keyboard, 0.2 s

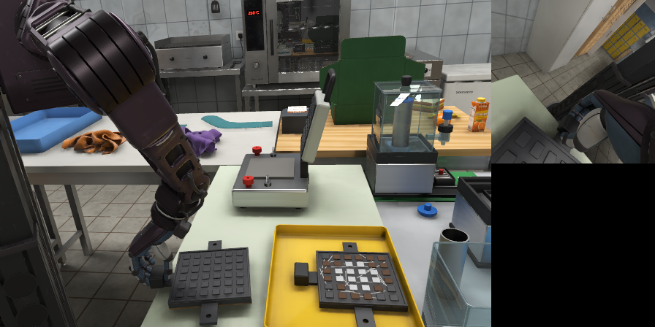R -192 445 546, 12 99 1, -99 12 -2, 21, tips 13 22 104, 18 56 105, 3 56 105, -11 56 102, -23 54 92. Base. Camera 1335, -3 39 92, 100 7 0

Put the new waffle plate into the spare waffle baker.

> d1 r2 l2 x16 thumb 3 9 -10 index -1 -6 -3 middle 0 -4 -1 ring 0 -1 0
